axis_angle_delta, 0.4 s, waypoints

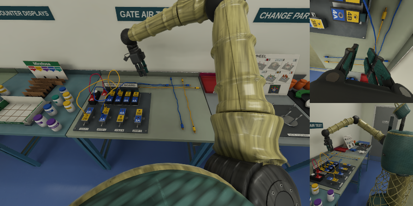R 797 -344 203, -21 -24 -95, 73 -68 1, 28. Base. Head -30 46. Camera 119 -41 671, 60 -35 -72, -50 -87 0

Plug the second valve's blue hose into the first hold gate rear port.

position: 0.5 -14.1 -5.5; rotation: -0.66 0.44 0.61 26.5
base: 0.0 0.0 0.0
head: 0.2 0.0
